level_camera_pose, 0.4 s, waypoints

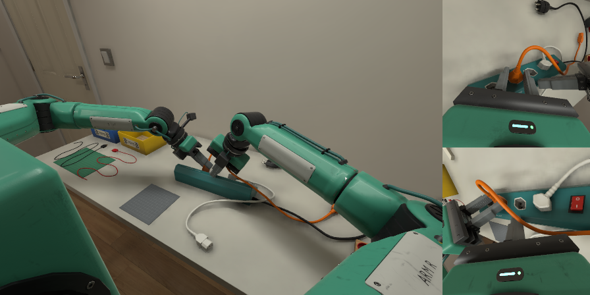R -34 397 539, -46 85 25, 75 52 -40, 0. L -66 409 604, 61 79 2, 51 -38 -77, 32. Camera 468, -2 50 87, 100 3 0
R491599385454585525575552460000 L484602401561579502551462423032

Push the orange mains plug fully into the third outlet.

R491604385456586524576550458000 L484602401559581499552462423046
